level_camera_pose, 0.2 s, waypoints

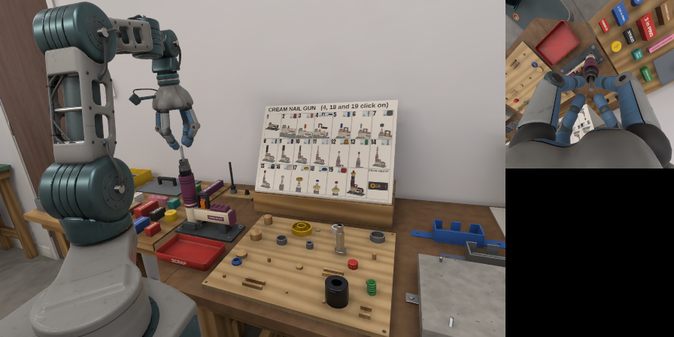R -231 172 832, 0 100 0, 30 0 96, 29, tips 0 -24 158, 24 0 157, 0 24 158, -24 0 157. Base. Camera 446, -3 31 95, 99 11 0
R442543458500600500530500596029t500500500i500500500m500500500r500500500 B500500500

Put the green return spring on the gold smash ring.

R446538455500600500522500597030
